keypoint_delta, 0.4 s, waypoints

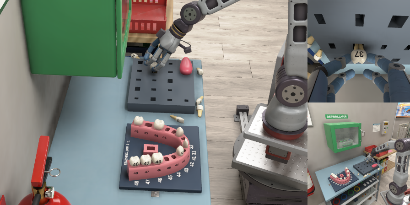R 16 1023 1603, -57 82 0, 2 1 -100, 27, tips 18 -21 146, 18 22 147, -18 17 145, -18 -16 145. Base. Camera 1100, 2 60 80, 100 -3 0

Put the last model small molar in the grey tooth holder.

R505510500501500496500499505i500500500m500500500r500500500 B500500500
